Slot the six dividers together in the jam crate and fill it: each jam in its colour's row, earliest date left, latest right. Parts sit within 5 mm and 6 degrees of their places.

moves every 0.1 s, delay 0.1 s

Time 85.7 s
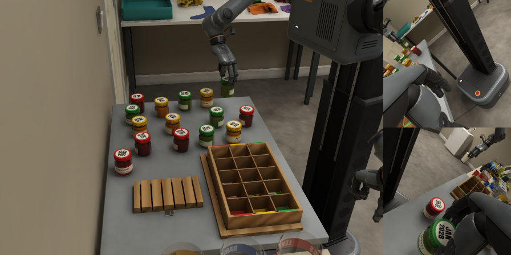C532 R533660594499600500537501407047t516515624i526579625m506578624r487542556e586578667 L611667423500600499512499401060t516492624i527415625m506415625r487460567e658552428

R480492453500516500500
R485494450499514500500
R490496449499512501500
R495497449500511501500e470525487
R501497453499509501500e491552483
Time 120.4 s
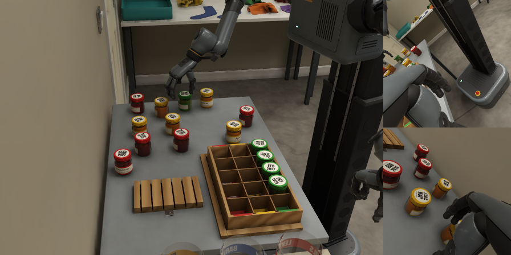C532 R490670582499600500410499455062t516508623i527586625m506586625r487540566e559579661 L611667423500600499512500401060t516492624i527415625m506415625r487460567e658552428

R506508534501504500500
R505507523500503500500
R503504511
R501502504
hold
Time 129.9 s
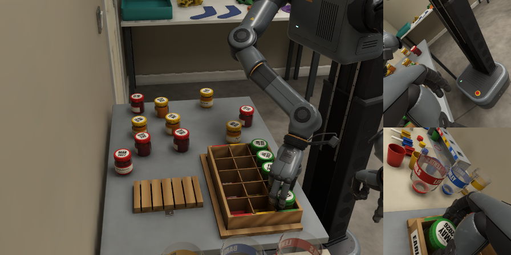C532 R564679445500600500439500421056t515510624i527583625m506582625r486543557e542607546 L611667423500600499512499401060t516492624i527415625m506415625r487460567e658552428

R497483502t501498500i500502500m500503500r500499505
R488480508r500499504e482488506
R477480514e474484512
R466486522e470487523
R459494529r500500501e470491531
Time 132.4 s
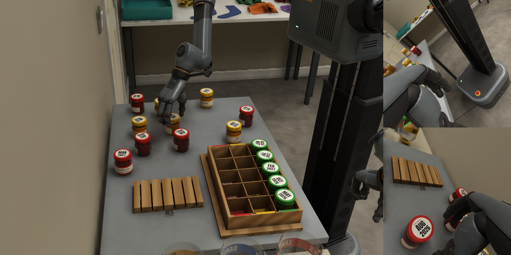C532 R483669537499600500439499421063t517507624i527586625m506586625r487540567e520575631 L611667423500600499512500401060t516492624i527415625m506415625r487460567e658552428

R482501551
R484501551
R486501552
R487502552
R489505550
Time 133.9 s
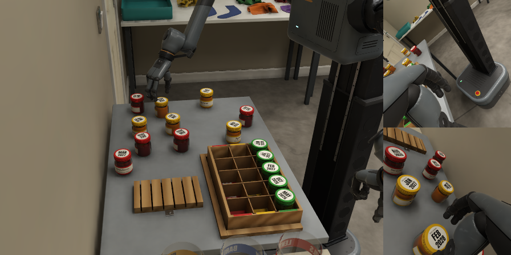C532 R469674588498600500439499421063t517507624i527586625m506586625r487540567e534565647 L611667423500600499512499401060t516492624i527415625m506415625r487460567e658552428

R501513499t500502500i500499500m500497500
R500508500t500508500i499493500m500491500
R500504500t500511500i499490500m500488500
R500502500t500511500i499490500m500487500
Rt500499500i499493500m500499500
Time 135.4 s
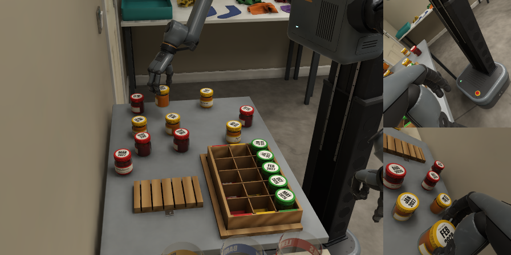C532 R472662579498600500439499421047t517514624i526577624m506577625r487540560e534557646 L611667423500600499512499401060t516492624i527415625m506415625r487460567e658552428

R520484453
R522490452r500501498
R526495452
R528497454
R530498455
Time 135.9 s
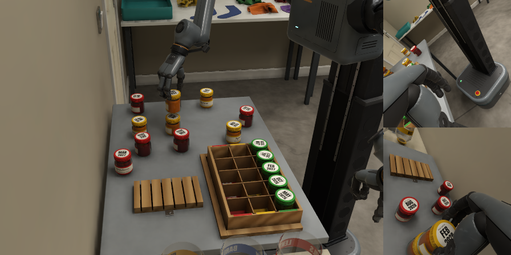C532 R484656553499600500439500421047t517514624i526577625m506577625r487542557e529555641 L611667423500600499512499401060t516492624i527415625m506415625r487460567e658552428

R532500457
R534500458e481510477
R536500460e481510473
R538500462500499500500e483514473
R539500464
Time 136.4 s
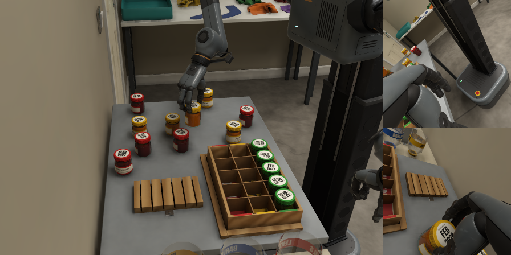C532 R501656532499600500439499421047t517514624i526577625m506577625r487542556e519561629 L611667423500600499512499401060t516492624i527415625m506415625r487460567e658552428

R541499466
R543500468500500500500
R544500470e488518462
R544500473e490516462
R542500477e494518463
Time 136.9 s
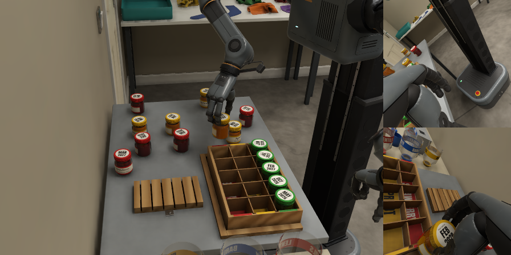C532 R526657512499600500439499421047t517514624i526577625m506577625r487542556e511572612 L611667423500600499512499401060t516492624i527415625m506415625r487460567e658552428

R534500483e497515469
R523499489e499510479
R511499496
R504499499
hold
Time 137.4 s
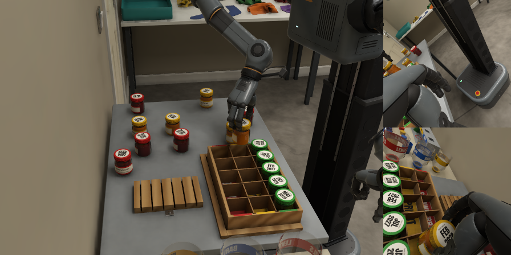C532 R540657505499600500439499421047t517514624i526577625m506577625r487542556e510578598 L611667423500600499512499401060t516492624i527415625m506415625r487460567e658552428

hold
R499499501501500500500
hold
R500504499
R500514498
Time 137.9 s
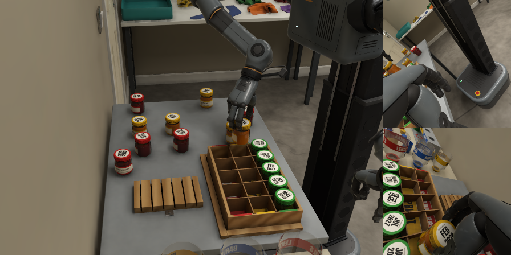C532 R540657505499600500439500421047t517514624i526577625m506577625r487542556e510578598 L611667423500600499512499401060t516492624i527415625m506415625r487460567e658552428

R500523498
R500528499e503516495
R500531500e504517495
R500530500e505518496
R500525501e505516497
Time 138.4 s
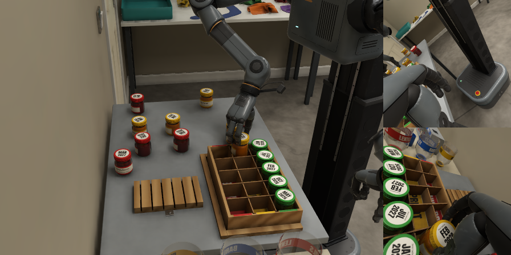C532 R540672505499600501439500421047t517514624i526577625m506577625r487542556e511586596 L611667423500600499512499401060t516492624i527415625m506415625r487460567e658552428

R501518501e504512498
R501510500e502506498
R500504500
hold
hold
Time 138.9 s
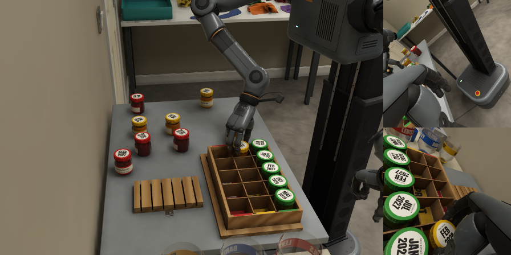C532 R540678505499600500439499421047t517513624i526577625m506577625r487542556e513591594 L611667423500600499512499401060t516492624i527415625m506415625r487460567e658552428

hold
Rt501512499i500495500m500494499
Rt500501500i500499500m500499500
Rt500499500i500501500m500501500
Rt500499500i500502500m500502500
Rt500499500i500502500m500502500
Rt500498500i500503500m500503500
Rt500496500i501505500m500505500r500499503
R500499500t500497500r500499505
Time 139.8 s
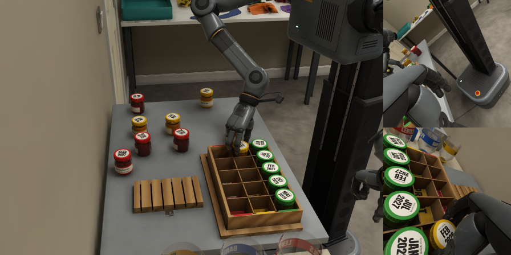C532 R540679505499600501439500421053t516510624i527580625m506580625r487542556e513591595 L611667423500600499512499401060t516492624i527415625m506415625r487460567e658552428

Rt500499500m500503500r500500507
R500498500r500499506
Rr500499505
Rt500501500
hold
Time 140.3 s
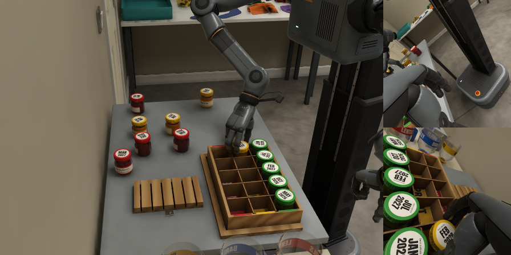C532 R540678505499600501439500421060t516508624i527584625m506584625r487541564e513591595 L611667423500600499512499401060t516492624i527415625m506415625r487460567e658552428

Rr500500501
R500496500
R500488500
R495482505500499501500t500498500i500503500m500502500
R486480512500498501500
R476483522500497500500i500502500m500502500e497473529
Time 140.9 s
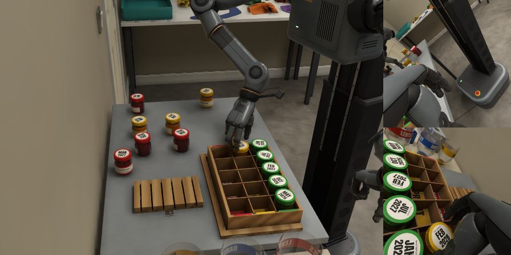C532 R539674505498600501440499420060t517509624i527585625m506585625r487540567e512588596 L611667423500600499512499401060t516492624i527415625m506415625r487460567e658552428

R468490531500497499500e501472539
R465495538500497499500e506473543
R466498542500497500500e511476545
R469499543500498500500e515478544
R472501545500498500500e519481542
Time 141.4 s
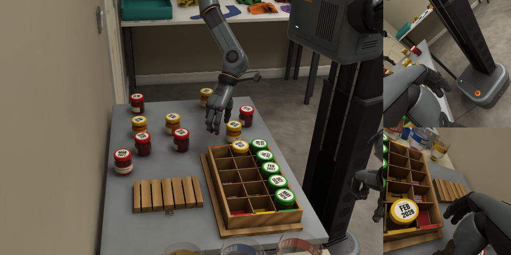C532 R522668523498600501444499417063t516507624i527586625m506586625r487540567e514574617 L611667423500600499512499401060t516492624i527415625m506415625r487460567e658552428

R475501547500497500500e522482540
R479501549500497500500e525482538
R482501550500497500500
R485501551500497500500
R489500551499497499500
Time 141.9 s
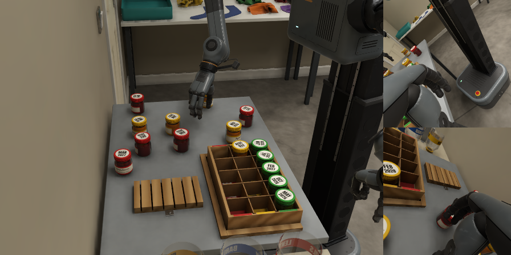C532 R509669549498600501449500414063t516507624i527586625m506586625r487540567e526564639 L611667423500600500512500401060t516492624i527415625m506415625r487460567e658552428

R493500552499497500500
R497501544500497500500
R500501529
R500501517
R500501513500499500500
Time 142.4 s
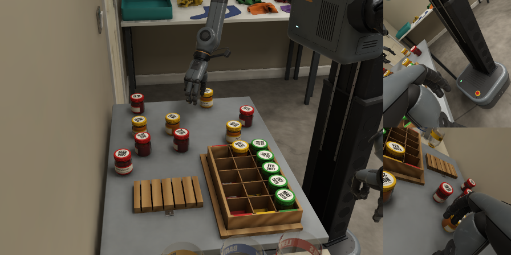C532 R506669574498600500454499411063t516507624i527586625m506586625r487540567e542559653 L611667423500600499512499401060t516492624i527415625m506415625r487460567e658552428

R501501514
R502500515500499500500
R502500515500499500500
R502500514500499500500
R503500515500499500500
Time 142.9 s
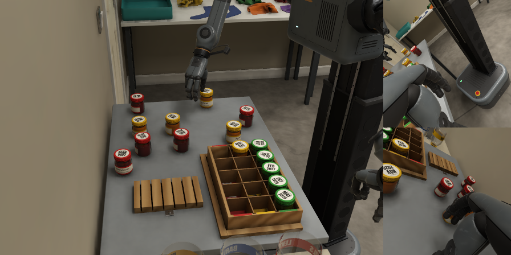C532 R506669582498600501455500411063t516507624i527586625m506586625r487540567e550560657 L611667423500600499512499401060t516492624i527415625m506415625r487460567e658552428

R503501517500499500500
R505501518500498500500
R505501519
R505501519500499500500
R508503524500498500500
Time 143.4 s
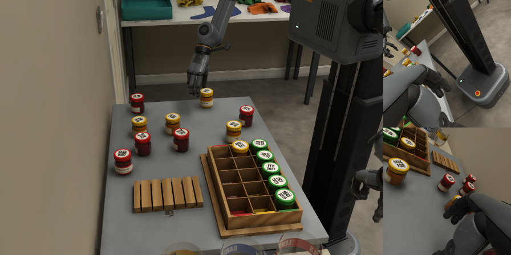C532 R508669590499600501458500409063t516507624i527586625m506586625r487540567e558561661 L611667423500600499512499401060t516492624i527415625m506415625r487460567e658552428

R513506534500497500500
R515507536
R513507528500498500500
R509505516
hold
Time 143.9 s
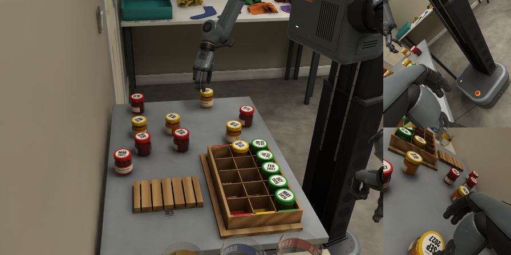C532 R514672606499600500461500408063t516507624i527586625m506586625r487540567e572562666 L611667423500600499512499401060t516492624i527415625m506415625r487460567e658552428

hold
hold
hold
hold
hold
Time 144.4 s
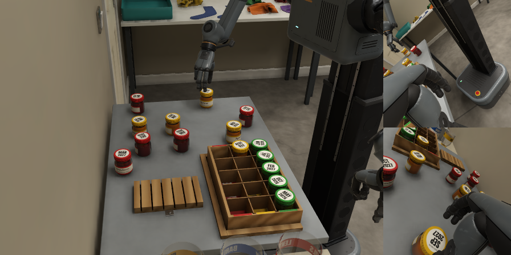C532 R515673608499600501462500408063t516507624i527586625m506586625r487540567e573562666 L611667423500600499512499401060t516492624i527415625m506415625r487460567e658552428

R501501500
hold
hold
hold
R500507502
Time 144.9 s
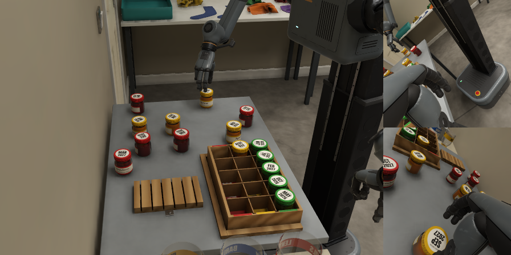C532 R516673608499600501462500408063t516507624i527586625m506586625r487540567e573563666 L611667423500600499512499401060t516492624i527415625m506415625r487460567e658552428

R500515503
R500517502
R500515500t500503500i500498500m500497500
R500510500t500508500i499492500m500492500
R500505500t500512500i499488500m500488500
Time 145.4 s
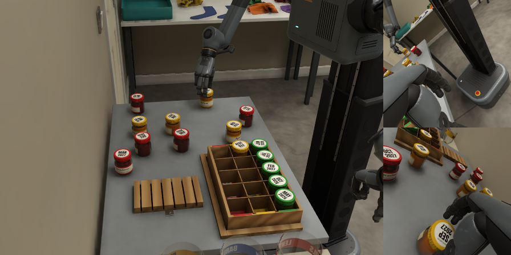C532 R516680609499600500462500408061t516508624i527585625m506585625r487540567e572568666 L611667423500600499512499401060t516492624i527415625m506415625r487460567e658552428

Rt500511500i499488500m500488500
Rt501500500i500501500m500500499
Rt501508499i500498499m500499499r500500499
Rt502516498i500495499m500496498r500500497
R500499501t501520497i499491499m500492498
R500491500t501518497i499490499m500491498r500500497
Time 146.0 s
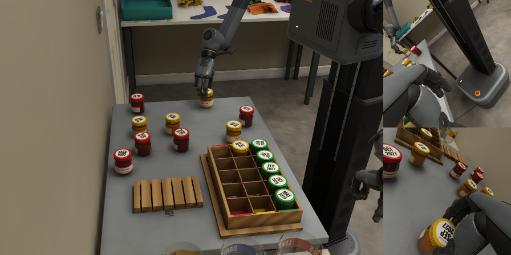C532 R516681609499600501462500408049t517514624i527580625m506579624r487540566e572570666 L611667423500600499512499401060t516492624i527415625m506415625r487460567e658552428

R499480498500501500500t501519497i499487499m500489498r500500497
R495469492500503500500r500500497
R491463484500504500500r500500497e497474497
R485465472500504500500r500500497e487479494
R480471463500504500500e475485490
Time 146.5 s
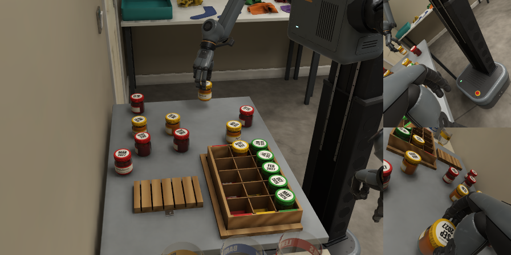C532 R514669606499600501458500409047t516515624i526579625m506578625r487540561e572560666 L611667423500600499512499401060t516492624i527415625m506415625r487460567e658552428

R479478456500504500500t502520496i499489498r500501498
R481485454499503500500
R489491465499502500500
R494495482r500501499
R495495490499502502500
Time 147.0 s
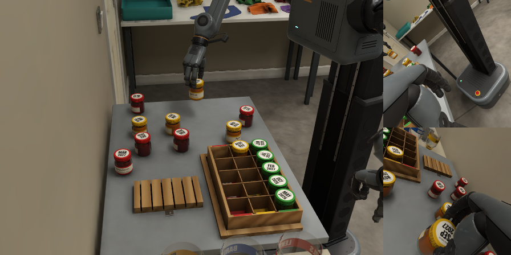C532 R504658584499600500453500412047t516515623i526579625m506578625r487541558e554551657 L611667423500600499512499401060t516492624i527415625m506415625r487460567e658552428

R495496492500502502500
R499501492501501499500r500501499e497505502 Le501500499
R500502490e500511505 L499500500
R505504487 L500500499
R506504486
